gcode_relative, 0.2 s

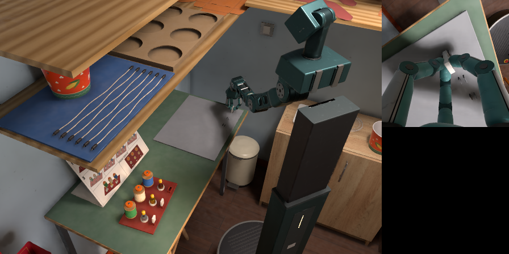R 641 -90 926, 0 0 -100, -94 33 0, 4, tips 0 -8 150, 13 8 152, -7 4 150. Base. Camera -770 818 2223, 68 -31 -66, -40 -92 1

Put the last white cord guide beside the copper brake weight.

G91 G1 X-6.1 Y7.5 Z16.6 A0.0 B0.0 C0.0 S0.0
